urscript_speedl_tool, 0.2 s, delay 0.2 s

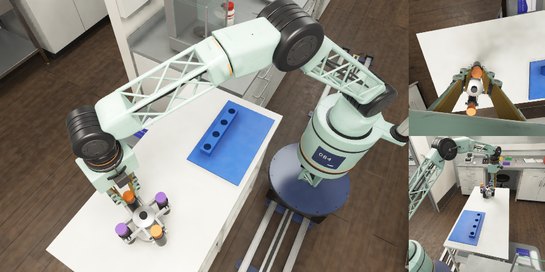R -239 820 335, 0 100 0, 74 0 67, 32. Base. Camera 982, 0 83 56, 100 0 0

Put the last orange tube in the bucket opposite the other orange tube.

speedl(in_tool([0.000, 0.000, 0.000, 0.00, 0.00, 0.00]), a=5)
rq_move(188)
set_base([0.000, 0.000, 0.00])
